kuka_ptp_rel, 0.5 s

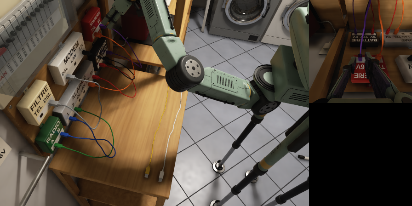R joints -27 113 68 76 -80 -94 -49, 872 -134 333, 57 0 -82, 1 100 0, 23. Torso joints 599. Base. Camera 540 638 873, 9 -60 -79, -97 -22 6

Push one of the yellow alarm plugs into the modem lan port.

PTP_REL {A1 -11.93, A2 -2.64, A3 -10.73, A4 24.58, A5 -7.91, A6 -2.99, A7 -5.17}
